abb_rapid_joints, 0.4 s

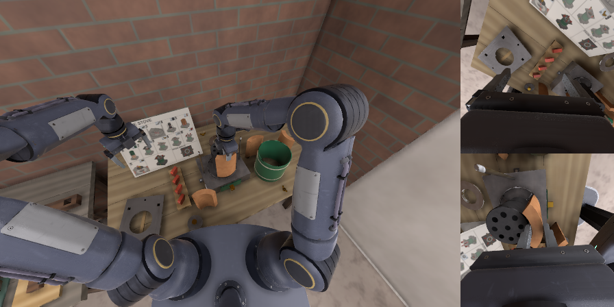R joints -36 40 -10 93 -13 58 104, 449 -15 1038, 0 0 -100, -93 -37 0, 25. L joints 25 13 17 96 -26 70 52, 427 345 1106, 1 0 -100, 78 -63 0, 110. Torso joints 587. Base. Camera 46 -4 1593, 60 -4 -80, -6 -100 0
T_ROB_R: MoveAbsJ [-36.1,39.6,-10.1,93.1,-13.1,57.9,104.3], vmax, fine, tool0;
T_ROB_R: g_MoveTo 24.6;
T_ROB_L: MoveAbsJ [24.7,13.4,17.1,96.0,-25.7,69.7,51.8], vmax, fine, tool0;
T_ROB_L: g_MoveTo 110.0;
Set_torso [587.3];
Set_base [0.0,0.0,0.0];

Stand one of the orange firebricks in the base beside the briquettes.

T_ROB_R: MoveAbsJ [-35.8,40.7,-9.9,92.5,-13.3,57.3,103.6], vmax, fine, tool0;
T_ROB_R: g_MoveTo 0.3;
T_ROB_L: MoveAbsJ [24.7,13.4,17.1,96.1,-25.7,69.6,51.8], vmax, fine, tool0;
